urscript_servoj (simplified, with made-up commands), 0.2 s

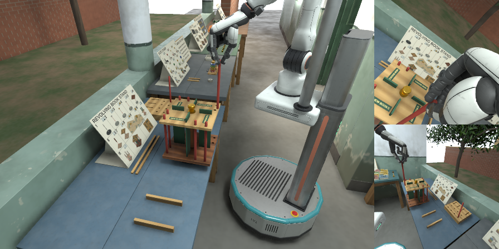R joints -81 -9 106 -57 74 47, 242 476 510, 4 2 -100, 91 42 4, 0, tips 21 56 176, 34 75 178, 9 77 178, -15 61 79, -31 60 72. Torso joints 575. Base. Camera -262 1303 816, 54 -64 -55, -77 -63 -1
servoj([-1.4155, -0.1526, 1.8561, -0.9898, 1.2892, 0.8194])
rq_move(255)
set_thumb([0.021, 0.056, 0.176])
set_index([0.034, 0.075, 0.178])
set_middle([0.009, 0.077, 0.178])
set_ring([-0.015, 0.061, 0.079])
set_little([-0.031, 0.060, 0.072])
set_torso([0.575])
set_base([0.000, 0.000, 0.0000])

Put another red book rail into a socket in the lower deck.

servoj([-1.4158, -0.1533, 1.8656, -0.9991, 1.2817, 0.8289])
set_thumb([0.021, 0.064, 0.174])
set_index([0.033, 0.071, 0.177])
set_middle([0.008, 0.073, 0.176])
set_little([-0.030, 0.059, 0.073])
set_base([0.000, 0.000, 0.0004])
